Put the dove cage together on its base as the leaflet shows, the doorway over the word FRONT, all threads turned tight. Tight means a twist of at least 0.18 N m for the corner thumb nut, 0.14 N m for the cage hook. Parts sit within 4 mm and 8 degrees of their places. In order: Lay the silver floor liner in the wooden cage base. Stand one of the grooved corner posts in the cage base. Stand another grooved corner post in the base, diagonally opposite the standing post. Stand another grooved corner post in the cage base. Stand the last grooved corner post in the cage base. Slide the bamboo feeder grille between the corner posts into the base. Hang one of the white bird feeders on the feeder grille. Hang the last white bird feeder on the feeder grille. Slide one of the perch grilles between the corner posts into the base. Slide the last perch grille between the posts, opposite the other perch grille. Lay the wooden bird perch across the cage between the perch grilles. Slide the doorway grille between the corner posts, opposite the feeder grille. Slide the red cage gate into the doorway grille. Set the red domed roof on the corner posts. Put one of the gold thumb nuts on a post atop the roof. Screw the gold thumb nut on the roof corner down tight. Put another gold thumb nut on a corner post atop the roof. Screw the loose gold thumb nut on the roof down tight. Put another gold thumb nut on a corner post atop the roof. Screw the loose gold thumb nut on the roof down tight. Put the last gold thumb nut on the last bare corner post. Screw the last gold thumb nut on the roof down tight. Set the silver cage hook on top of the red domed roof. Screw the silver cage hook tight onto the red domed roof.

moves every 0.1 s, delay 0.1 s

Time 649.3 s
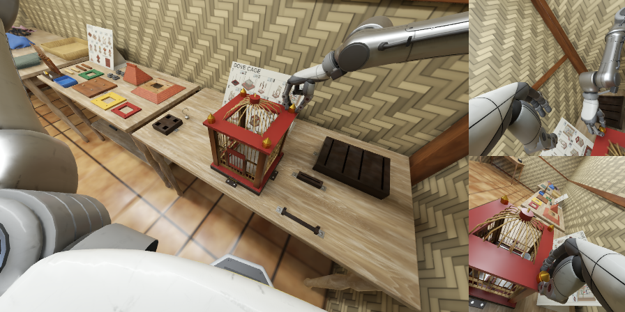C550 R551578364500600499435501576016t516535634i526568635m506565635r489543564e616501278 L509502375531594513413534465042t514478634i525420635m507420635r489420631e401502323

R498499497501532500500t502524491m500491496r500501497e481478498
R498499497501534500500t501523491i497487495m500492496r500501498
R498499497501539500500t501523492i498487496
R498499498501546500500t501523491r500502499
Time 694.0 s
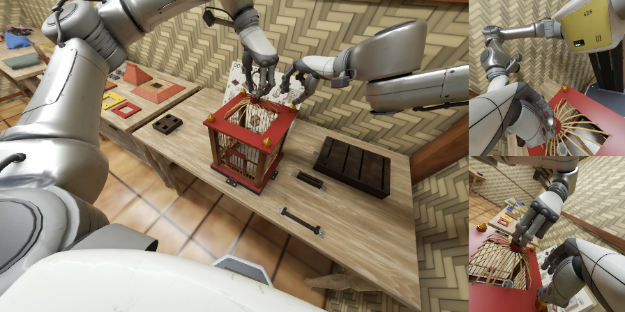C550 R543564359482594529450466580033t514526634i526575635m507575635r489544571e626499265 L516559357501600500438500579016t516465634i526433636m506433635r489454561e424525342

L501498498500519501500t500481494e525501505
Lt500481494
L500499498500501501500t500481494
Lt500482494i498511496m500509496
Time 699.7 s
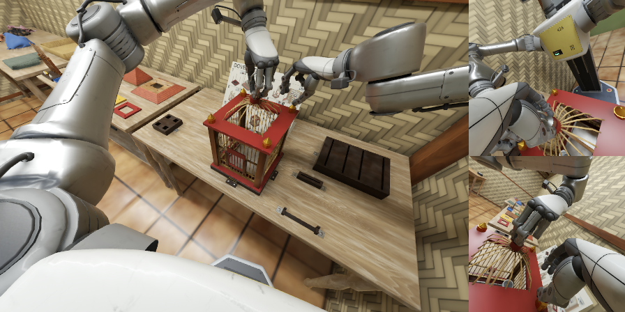C550 R543564359482594529450466580033t514526634i526575635m507575635r489544571e627500265 L516560357500600500457500590017t516466634i526433635m506433635r489453560e433526344

L501498499500494500500i500499500m500499500
L500499499500489500500t500500499m500499500
L499499498500482500500t500502500i500498500m500497500
L499499498500469500500t499504500i499494500m500496500r500502503e472492491
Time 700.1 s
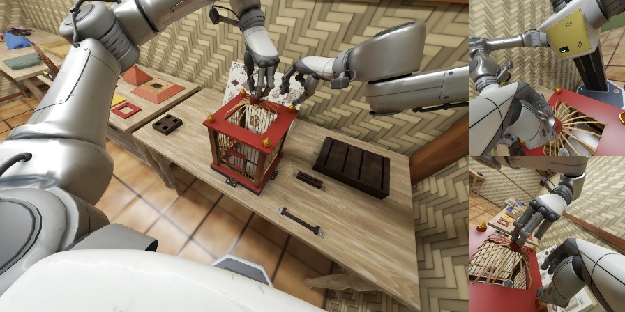C550 R543564359482594529450466580033t514526634i526575635m507575635r489544571e626500265 L516560357500600500446500584021t516468634i526431636m506431635r489453560e430525344

L498499498500457500500t499505500m500496500r500503507
L498498498501453499500t499503500i499497500r500503507
L498498498501452499500t500501500m501499500r500501506e464481481
L499499498500452499500i500501500r500500504
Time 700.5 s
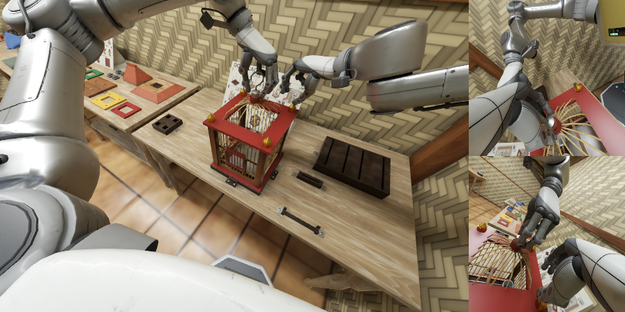C550 R543564359482594529450466580033t514526634i526575635m507575635r489544571e627499265 L516559357499600500407499536031t515473634i525426636m506427635r489456567e416520338

L500499498500453499500r500500503
L501500497501454499500
L501499497501455499500
L500499497501455499500
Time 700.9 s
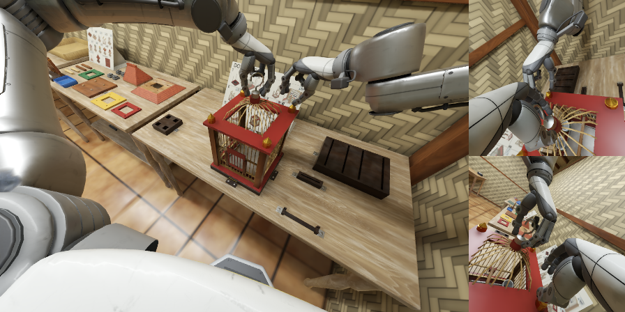C550 R544564359482594529450466580033t514526634i526575635m507575635r489544571e627500265 L516560357499600499406499467030t515473634i525426636m507426635r489456571e406511331

L500499498501453500500e515486500
L501499498501452500500
L502499498502453500500
L502499499502459501500e536484507
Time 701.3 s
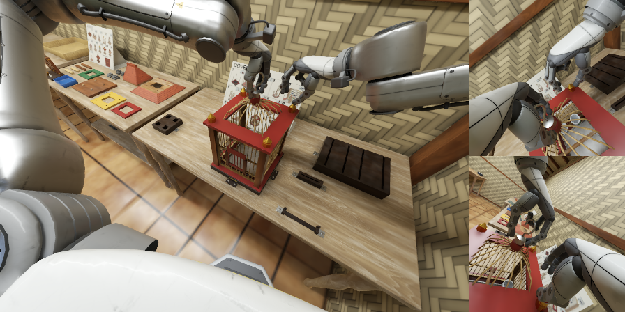C550 R544564359482594529450466580033t514526634i526575635m507575635r489544571e626499265 L516559357500600499449499414030t515473634i525426636m507426635r489456571e411504330

L501499499501467501500
L500498499501481501500
L499499499501493501500
hold
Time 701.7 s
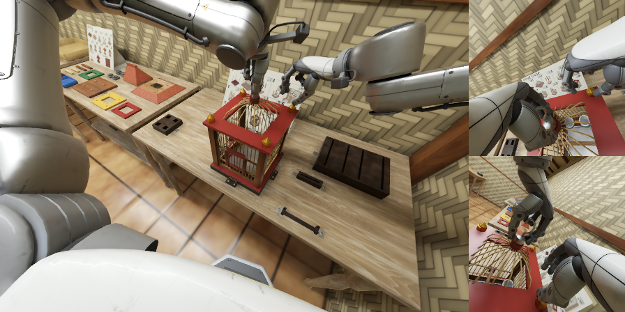C550 R543564359482594529450466580033t514526634i526575635m507575635r489544571e626500265 L516559357500600500487500401030t515473634i525426636m507426635r489456571e422499332

hold
L500499499500501500500t500499500i500503500m500502500
L500499499500502500500t501496500i500506500m500505500
L500499499500504500500t501493500
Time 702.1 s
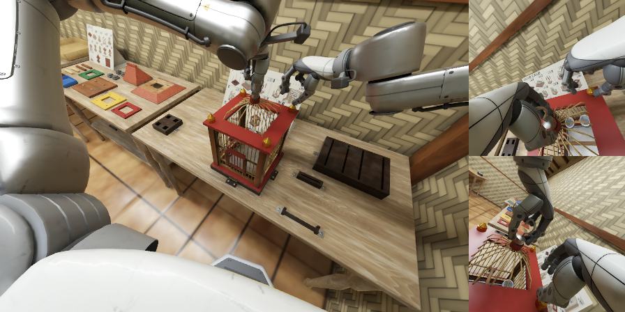C550 R543564359482594529450466580033t514526634i526575635m507575635r489544571e626500265 L516560357500600500486500401028t515472634i525428636m507428635r489456571e422499332

L499499499500506500500t501491501i500506500m500505500
L499499499500511500500t500497501i500501500m499500500
L499499498500518500500t500496499i499505499m500503499
L499500499500531500500t501485494i498511496m500508496r500500498e475512497
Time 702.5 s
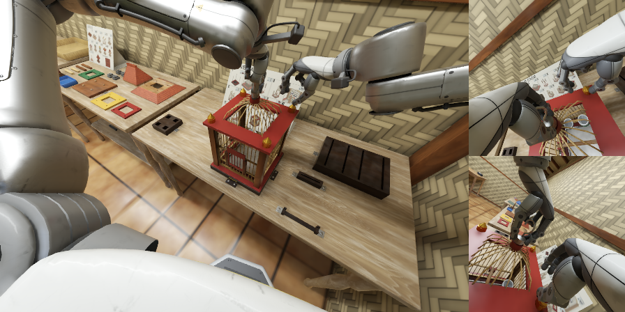C550 R543564359482594529450466580033t514526634i526575635m507575635r489544571e626500265 L516559357500600500473500404020t516467635i526431636m507431636r489456571e420500332

L499500499500542500500t502476490i498516494m500513494r500500497
L499499499500547499500t502478491i498513495m499511495r500500497
L499498499500548499500t502476490i498514495m499512495r500500497
L499498499500547499500t502474489i497514495m499513495r500500497
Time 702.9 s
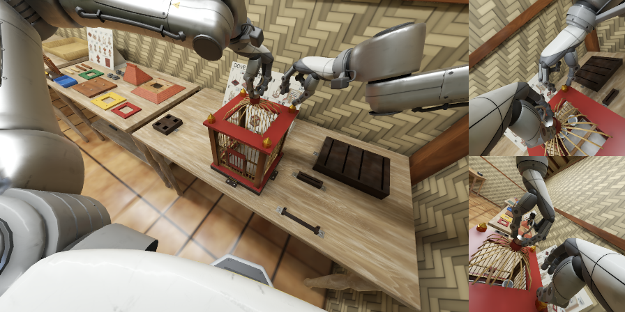C550 R544564359482594529450466580033t514526634i526575635m507575635r489544571e627500265 L516560357499600500422499438016t516465633i526434635m506433634r489456568e409506330

L500498500499545499500t502473489i497515495r500500497
L500497500499545500500t502473489r500500497
L500498500500546500500t502473489r500499497
L500498500500548500500t502474490i497514495r500499497e527520520
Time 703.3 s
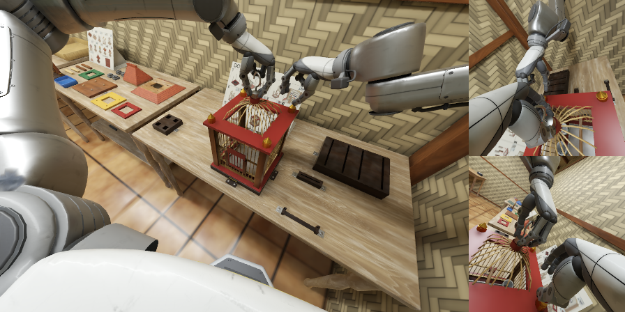C550 R544564359482594529450466580033t514526634i526575635m507575635r489544571e627500265 L516560357499600501400499501015t516465633i526434635m506433634r489456564e407512332

L501497500499549500500t501475490i497513495m501511495
L501497500499549501500t501477491r500499498
L501498500500547501500t501477491i498513495e547515519
L501498499500541501500t501478491m500511495r500499499
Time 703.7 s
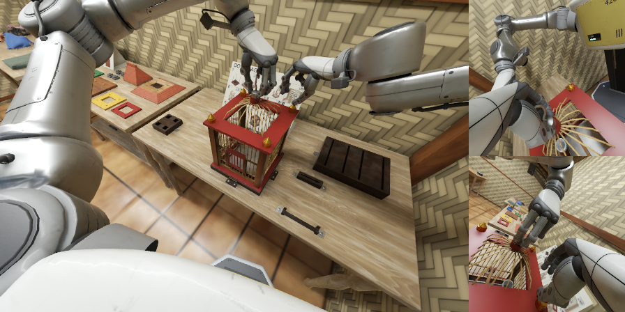C550 R544564359482594529450466580033t514526634i526575635m507575635r489544571e627500265 L516560357501600500426500567016t516465633i526434635m507433635r489455561e419521340

L501497499500533501500t501478492r500499499
L501497499500519501500t501478492i497512496
L501497499500507501500t501477492
Lt501477491
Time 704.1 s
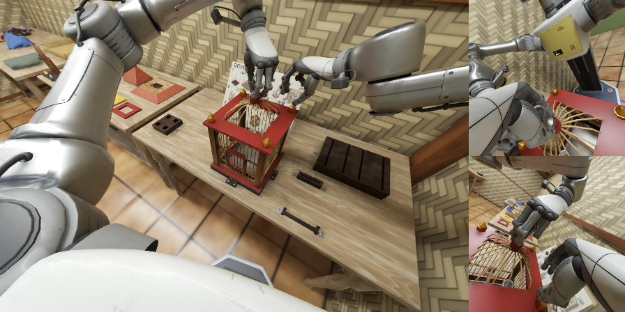C550 R543564359482594529450466580033t514526634i526575635m507575635r489544571e626500265 L516560357501600500458501591016t516465633i526434635m507433634r489454560e432525344

Lt501477491i497513495
Lt500483494i498510497m500508497
L501497498501499501500t500494498i499503499m500503499
L501497498501498501500t500501500i500499500m500499500
L500497498500496500500
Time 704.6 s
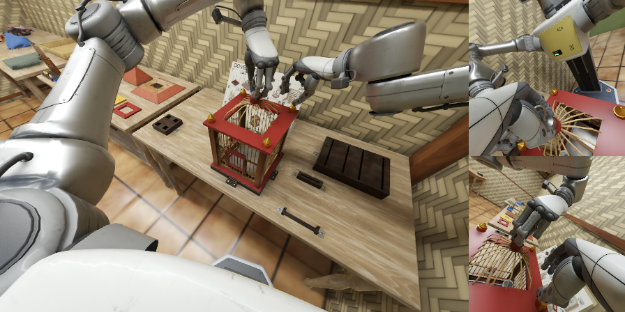C550 R543564359482594529450466580033t514526634i526575635m507575635r489544571e627500265 L516560357500600500458500591017t516466633i526433635m507432635r489454560e433525344

L500498499500494500500i500499500m500499500e496497498
L500498499500489500500t500500499m500499500
L500498498500481500500t500502500i500498500m500497500
L499499498500469500500t499504500i499495499m500495500r500501503
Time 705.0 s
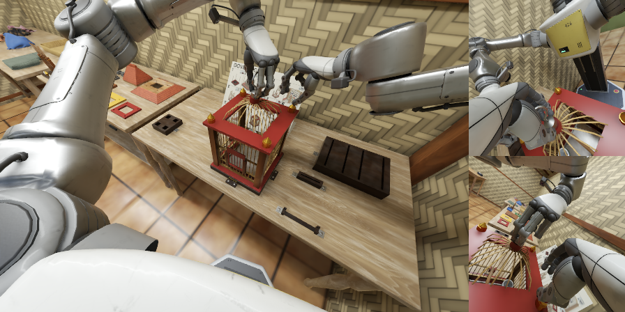C550 R543564359482594529450466580033t514526634i526575635m507575635r489544571e626500265 L516559357500600500446500584022t515469633i526431636m507430635r489454560e430523343

L498499498501458500500t499504500m500496500r500501506e462488486
L498499498501453500500t500502500i500497500m500499500r500501506
L499499498500452499500t500501501r500501506
L500499498500452498500m500500501r500501505e470478479
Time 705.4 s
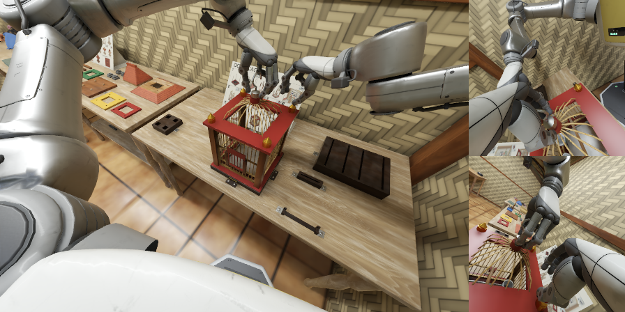C550 R543564359482594529450466580033t514526634i526575635m507575635r489544571e627500265 L516559357498600500407498536030t515472634i526426635m507427635r489455566e416518338

L500499498501453499500r500501504
L500499497501454499500
L500499497501455499500r500501501
L500499497501455499500
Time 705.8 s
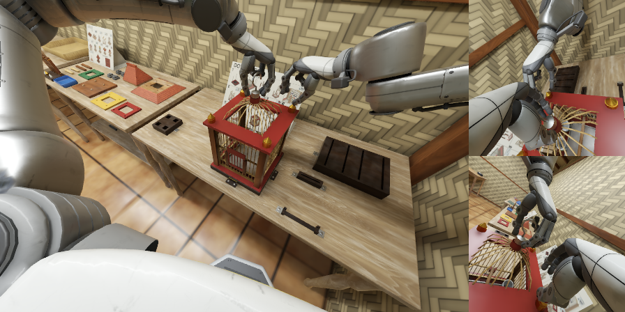C550 R544564359482594529450466580033t514526634i526575635m507575635r489544571e627500265 L516559357499600499406499467030t515473634i526426635m507426636r489456571e406508330

L501499498501454500500
L501499498501452500500
L501500498501453500500e533484506
L501499498501459500500
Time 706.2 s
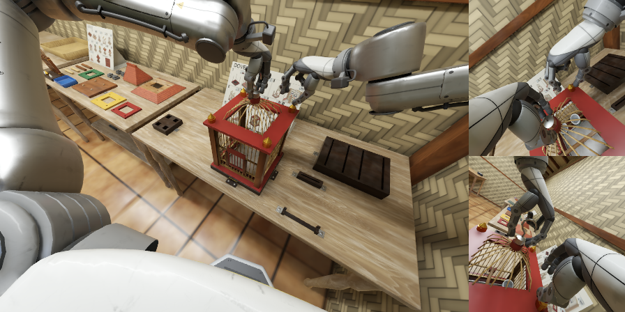C550 R544564359482594529450466580033t514526634i526575635m507575635r489544571e627500265 L516559357500600499449499414030t515473634i526426635m507426636r489457571e411503329

L501498499501467501500
L500499499501481501500
L500499499501493501500
L499499499
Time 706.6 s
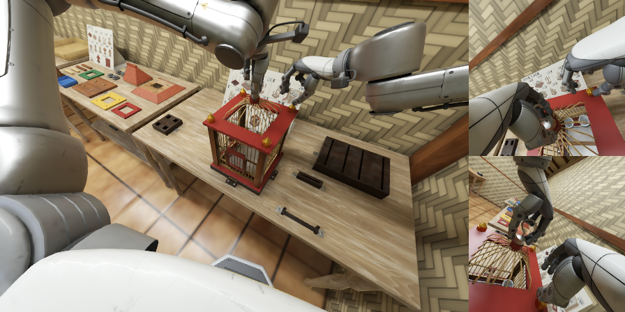C550 R543564359482594529450466580033t514526634i526575635m507575635r489544571e626500265 L516559357501600500486500401030t515473634i526426635m507426636r489457571e421497331

hold
Lt500497500i500502500m500503500
L500499499500501500500t501494500i500505500m500506500
L500499499500502500500t501494500m500506500
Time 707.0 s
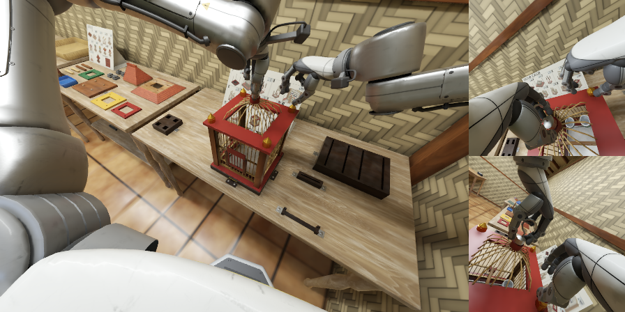C550 R543564359482594529450466580033t514526634i526575635m507575635r489544571e626500265 L516559357500600500486500401027t515471635i526427635m507428636r489457571e423497331

L500499499500504500500t501495500i500505500m500506500
L499499498500506500500t500499500i499505500m500501499
L499500498500511500500t500498500i499501500m500502499
L499500499500518500500t501487496i499506498m500508497r500500499
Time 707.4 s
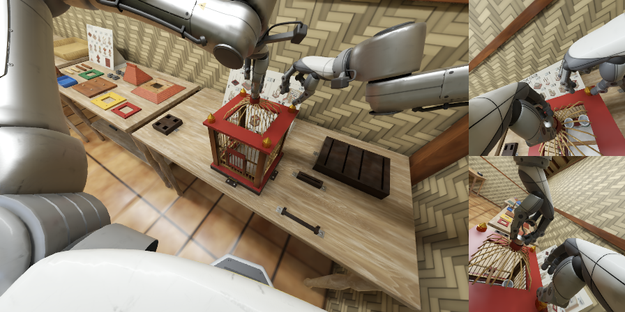C550 R544564359482594529450466580033t514526634i526575635m507575635r489544571e626500265 L516559357500600500479500402020t516468635i526431636m507431636r489457571e421498330

L499499499500531500500t502477492i498511496m500513495r500500497e475512497
L499499498500542500500t502476491i498512496m500513495
L499499498500547499500t502478492r500500497
L499499499499548499500t502477491i498512496m499513494r500500497
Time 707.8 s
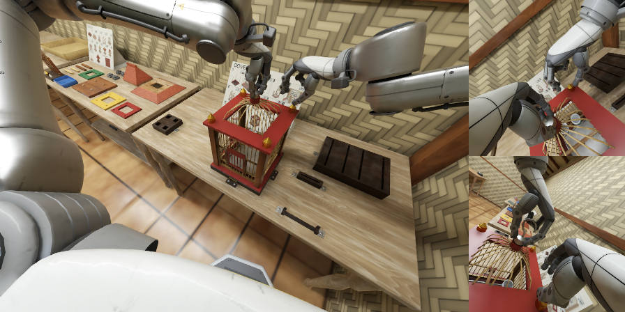C550 R544564359482594529450466580033t514526634i526575635m507575635r489544571e627500265 L516560357499600500434499425016t516465634i526432635m507432636r489457568e411503329

L500498499499546499500t502478492r500500497
L500498499500544499500t502478492i498511496r500500497e500511505
L500498500500544499500t502478492m500512495r500499497
L500498500499546500500t501478492r500499497
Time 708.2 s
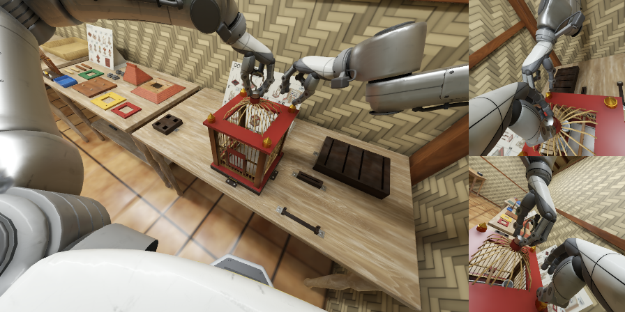C550 R544564359482594529450466580033t514526634i526575635m507575635r489544571e627500265 L516560357500600501401500484016t516465634i526433635m506433635r489457564e406508329

L501498499499548500500t501478492
L501498499499548500500t501478492r500499498
L501498499499548501500t501478492e543518522
L501498499500547501500t501478492r500499499
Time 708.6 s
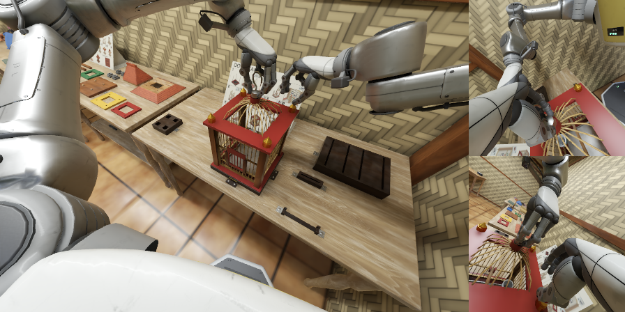C550 R544564359482594529450466580033t514526634i526575635m507575635r489544571e627500265 L516560357501600501415500553016t516465634i526433635m506433635r489455561e415518337

L501498498500541501500t501478492r500498499
L501498498500533501500t501478492e538506510
L501498498500519501500t501478492
L501498498500507501500t501478492
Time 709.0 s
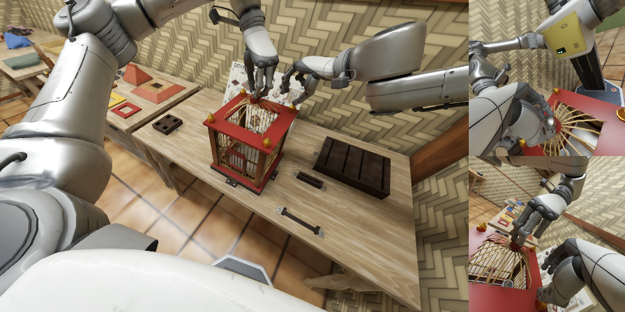C550 R543564359482594529450466580033t514526634i526575635m507575635r489544571e626500265 L516560357501600500457500590016t516465634i526433635m506433635r489453560e432523343

Lt500478492
Lt500478492
Lt500483495i499508498m500508497
L500498498500499501500t500494498i499503499m500503499
L500498498500498501500t500501500i500499500m500499500
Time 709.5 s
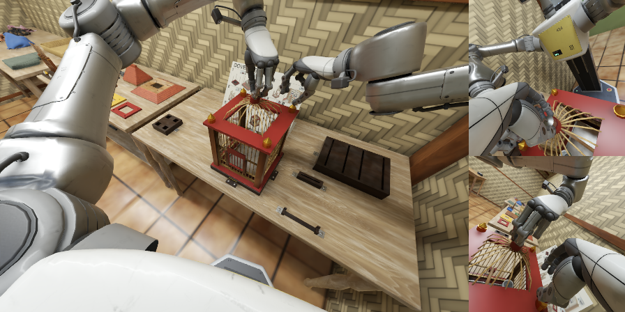C550 R543564359482594529450466580033t514526634i526575635m507575635r489544571e627500265 L516560357501600500458500591016t516465634i526433635m506433635r489453560e433523343

L500498498500496501500
L500498499500494501500i500499500m500499500
L500499499500489500500t500500499i500499500m500499500
L500499498500481500500t500502500i500497500m500497500
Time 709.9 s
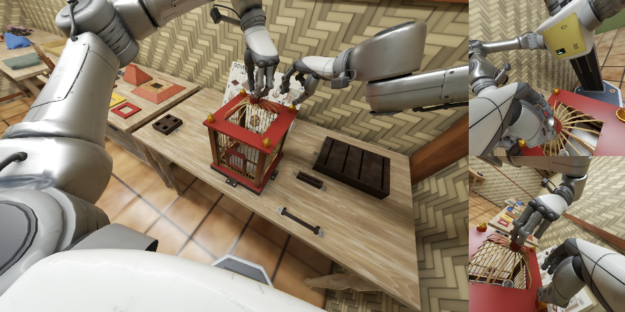C550 R543564359482594529450466580033t514526634i526575635m507575635r489544571e626500265 L516559357500600500451500587020t516467634i526431635m506432636r489453560e431522343

L499499498500469500500t499505500i499495500m500495500r500501503
L498499498500458500500t499505500m501496500r500503506e463487486
L498499498501452500500i500499500r500503507
L498498497501452499500t500501500r500502507
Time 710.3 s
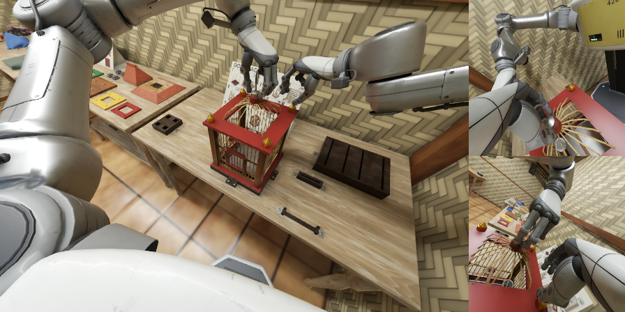C550 R543564359482594529450466580033t514526634i526575635m507575635r489544571e626500265 L516560357499600500415499552030t515473634i525426635m506427636r489455565e420519339

L499498497501452498500t500499500e471478479
L500499498500453499500r500500503
L500499498500455499500
L501500498501456499500r500500501
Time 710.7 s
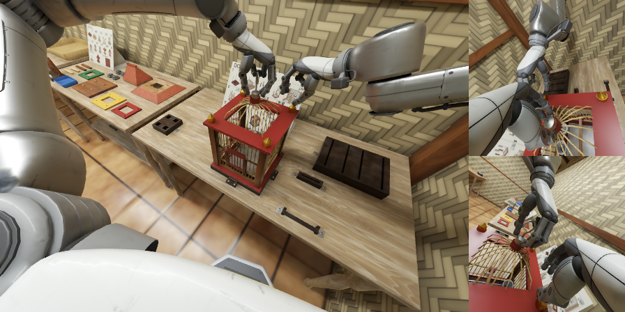C550 R544564359482594529450466580033t514526634i526575635m507575635r489544571e627500265 L516560357499600499401499484029t515472634i526427635m507427636r489457570e407509331

L501500497501455499500
L500499497501454500500
L501499498501453500500e524484503
L502499499501453500500
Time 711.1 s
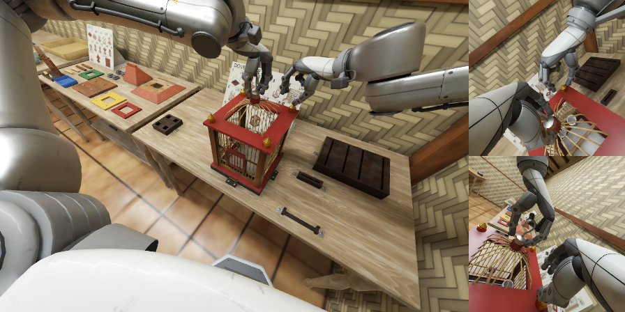C550 R544564359482594529450466580033t514526634i526575635m507575635r489544571e627500265 L516560357500600499434499425029t515472634i526427635m507427636r489457571e408503328

L501499499502459501500
L500499499502467501500
L500499499501481501500
L500499499501493501500
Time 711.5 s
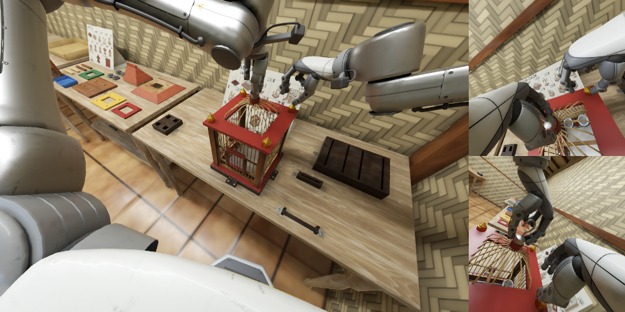C550 R543564359482594529450466580033t514526634i526575635m507575635r489544571e626500265 L516560357501600500482500402029t515472634i526427635m507427636r489457571e420497329

hold
hold
L499499499500501500500t500498500i500501500m500502500
L500499499500502500500t501495500i500505500m500506500
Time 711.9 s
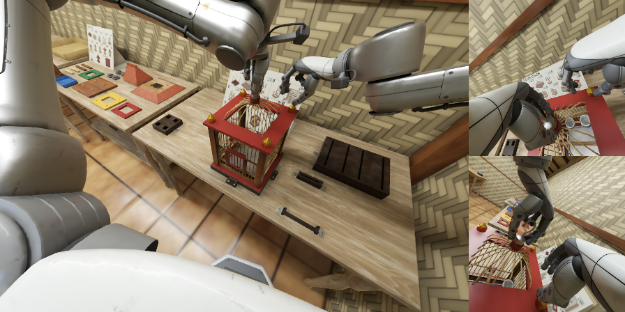C550 R544564359482594529450466580033t514526634i526575635m507575635r489544571e626500265 L516560357500600500485500401029t515472634i526427635m507427636r489457571e423496330

L500499499500503500500
L499499499500506500500t501496500i500505500m500506500
L499499498500512500500t501496500i500505500m500501499e491503498
L499499498500518500500t500495499i499503499m500504498
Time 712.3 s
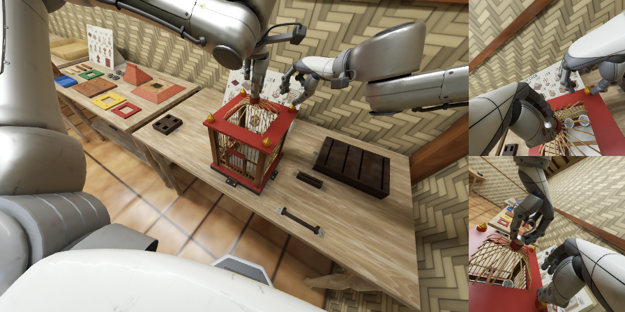C550 R543564359482594529450466580033t514526634i526575635m507575635r489544571e626500265 L516560357500600500477500403020t516468634i526431636m507432636r489457571e421496330

L499499498500531500500t501484495i498508497m500509496r500500498
L499500499499542500500t503474490i497513495m499515494r500500497
L499499499499547499500t502473489i498514495m499515493r500500497
L499499499500547499500t502474489r500500497e481512497
